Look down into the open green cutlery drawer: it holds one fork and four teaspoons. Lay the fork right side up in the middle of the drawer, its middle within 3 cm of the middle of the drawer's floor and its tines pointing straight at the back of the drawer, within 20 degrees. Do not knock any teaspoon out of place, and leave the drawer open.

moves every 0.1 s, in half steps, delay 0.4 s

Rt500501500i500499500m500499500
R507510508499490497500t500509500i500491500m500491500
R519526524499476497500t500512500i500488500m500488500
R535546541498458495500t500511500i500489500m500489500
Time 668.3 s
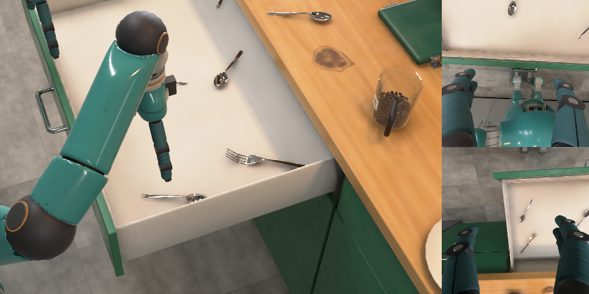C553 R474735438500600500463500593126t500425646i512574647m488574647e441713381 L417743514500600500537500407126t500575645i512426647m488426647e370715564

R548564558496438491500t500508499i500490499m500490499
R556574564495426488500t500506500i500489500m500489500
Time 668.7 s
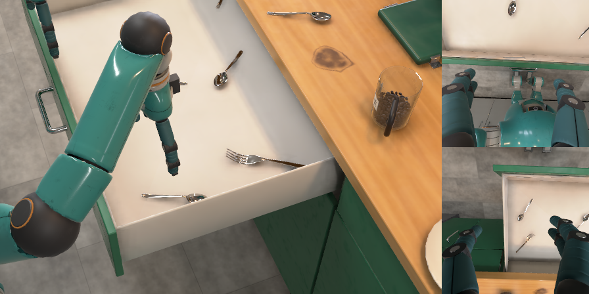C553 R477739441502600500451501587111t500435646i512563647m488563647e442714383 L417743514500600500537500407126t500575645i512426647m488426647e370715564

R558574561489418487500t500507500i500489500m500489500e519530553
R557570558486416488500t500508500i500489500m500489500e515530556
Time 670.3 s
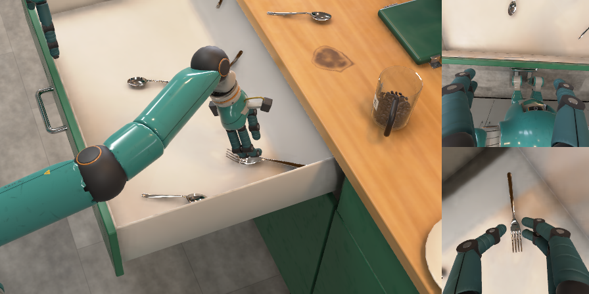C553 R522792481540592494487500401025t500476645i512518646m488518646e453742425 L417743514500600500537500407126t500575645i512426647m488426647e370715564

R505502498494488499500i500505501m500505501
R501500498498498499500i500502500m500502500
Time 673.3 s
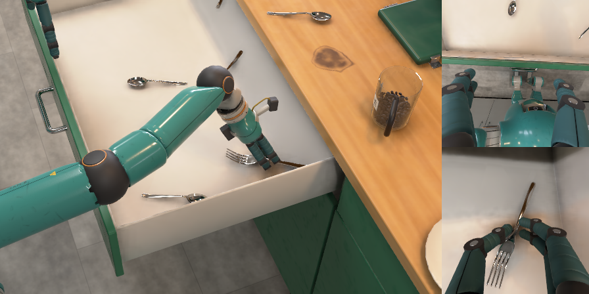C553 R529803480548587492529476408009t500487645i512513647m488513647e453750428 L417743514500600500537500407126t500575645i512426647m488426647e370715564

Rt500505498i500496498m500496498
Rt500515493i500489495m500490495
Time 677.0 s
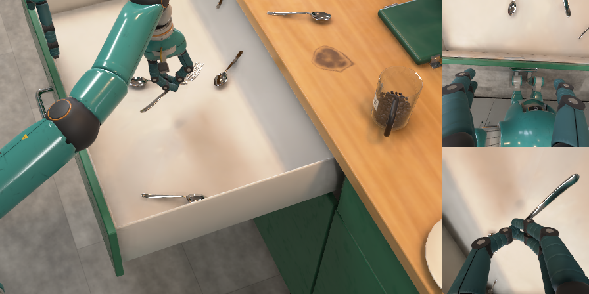C553 R479781513516599499401516495000t500499643i512502644m488503645e439737447 L417743514500600500537500407126t500575645i512426647m488426647e370715564

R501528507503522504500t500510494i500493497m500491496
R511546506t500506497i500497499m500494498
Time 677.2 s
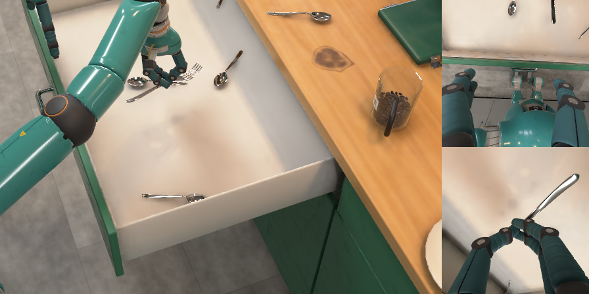C553 R475781516511599500403511519000t500499643i512502644m488503645e437738450 L417743514500600500537500407126t500575645i512426647m488426647e370715564

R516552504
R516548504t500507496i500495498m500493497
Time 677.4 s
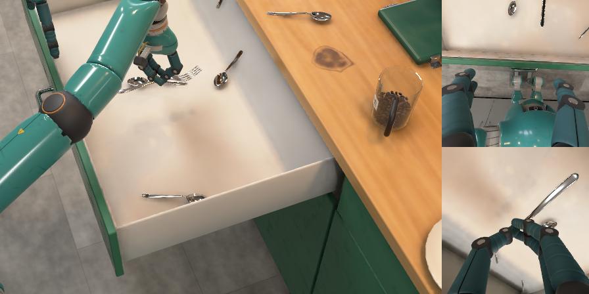C553 R473782517508600501408507539000t500499643i512502644m488503645e436739452 L417743514500600500537500407126t500575645i512426647m488426647e370715564

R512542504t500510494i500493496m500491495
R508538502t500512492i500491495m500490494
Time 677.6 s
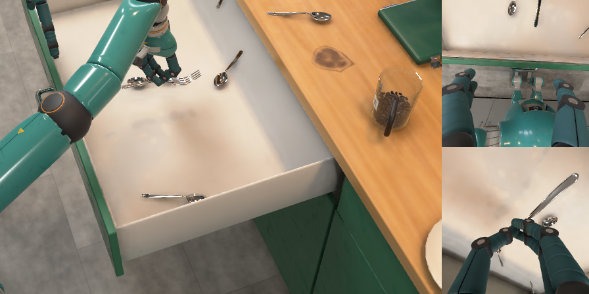C553 R473785518506600501412505548000t500499643i512502644m488503645e436740453 L417743514500600500537500407126t500575645i512426647m488426647e370715564

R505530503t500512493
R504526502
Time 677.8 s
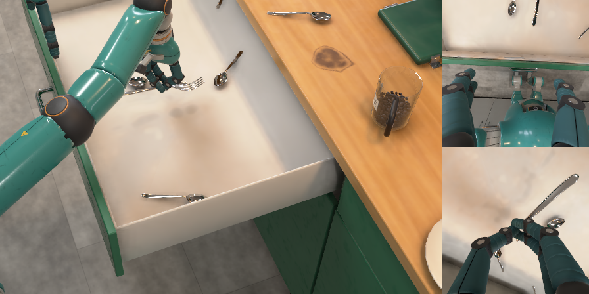C553 R475790519506600501412504548000t500498643i512502645m488503645e436744453 L417743514500600500537500407126t500575645i512426647m488426647e370715564

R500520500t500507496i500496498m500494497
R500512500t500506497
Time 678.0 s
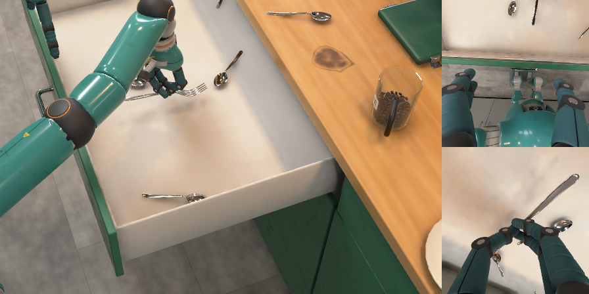C553 R476795519506600501412505548000t500498643i512502645m488503645e436746454 L417743514500600500537500407126t500575645i512426647m488426647e370715564

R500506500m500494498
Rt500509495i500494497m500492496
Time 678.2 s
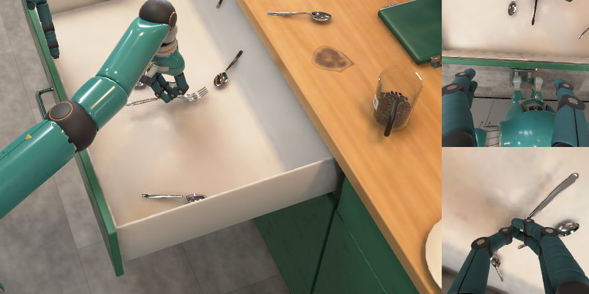C553 R477799520506600501412505548000t500499643i512502644m488503645e436748454 L417743514500600500537500407126t500575645i512426647m488426647e370715564

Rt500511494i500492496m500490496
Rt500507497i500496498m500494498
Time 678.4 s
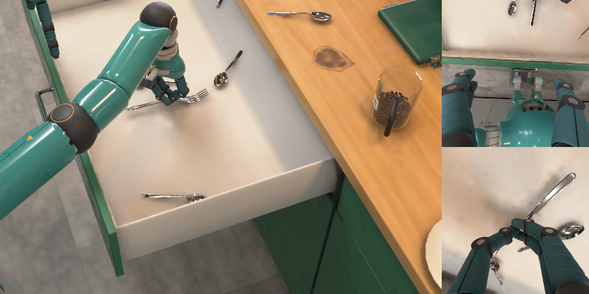C553 R477801520506600501412505548000t500499643i512502644m488503645e437749454 L417743514500600500537500407126t500575645i512426647m488426647e370715564

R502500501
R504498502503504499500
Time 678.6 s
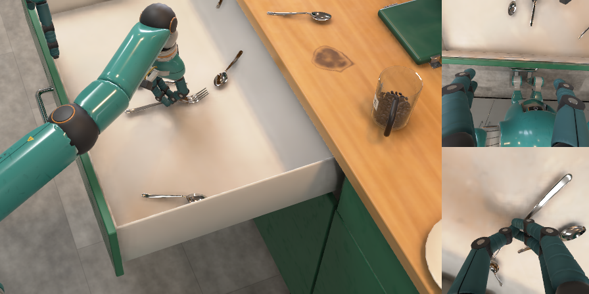C553 R477802520506600501412505548000t500498643i512502644m488503645e437750454 L417743514500600500537500407126t500575645i512426647m488426647e370715564

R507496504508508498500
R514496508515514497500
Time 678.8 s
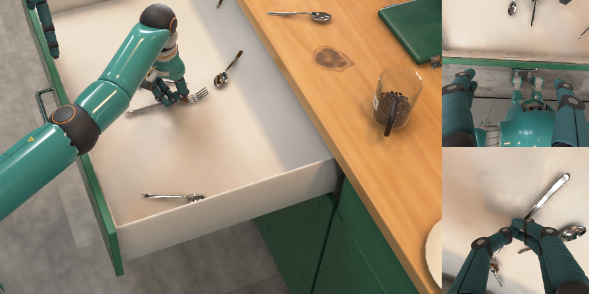C553 R477802520506600501412505548000t500498643i512502644m488503645e437750454 L417743514500600500537500407126t500575645i512426647m488426647e370715564

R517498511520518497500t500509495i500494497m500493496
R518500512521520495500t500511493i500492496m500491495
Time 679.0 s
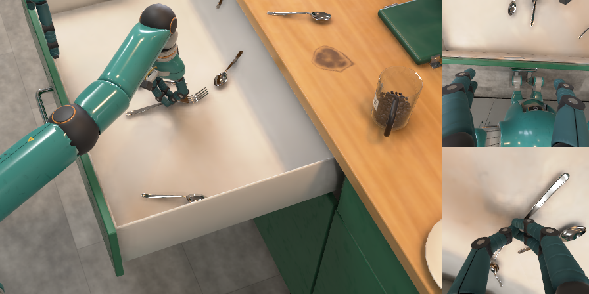C553 R477802520506600501412505548000t500498643i512503645m488503645e437750454 L417743514500600500537500407126t500575645i512426647m488426647e370715564

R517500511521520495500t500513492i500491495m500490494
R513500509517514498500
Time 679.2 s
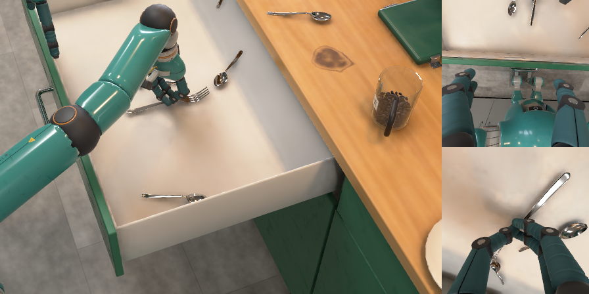C553 R478802520507600504414504551000t500498644i512503645m488503645e439749452 L417743514500600500537500407126t500575645i512426647m488426647e370715564

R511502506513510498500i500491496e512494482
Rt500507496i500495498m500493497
